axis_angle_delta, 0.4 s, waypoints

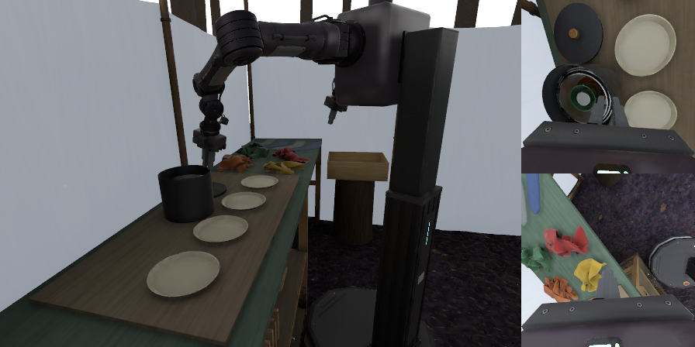R 438 -297 1066, 31 0 -95, -95 -1 -31, 0. L 416 449 1001, 25 2 -97, -92 -31 -25, 14. Base. Camera -447 923 1266, 73 -61 -30, -65 -76 -4

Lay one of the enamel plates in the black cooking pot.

right position: 0.0 0.0 0.0
left position: -7.3 -6.4 -6.2; rotation: 0.06 -0.67 -0.74 28.1
base: 0.0 0.0 0.0
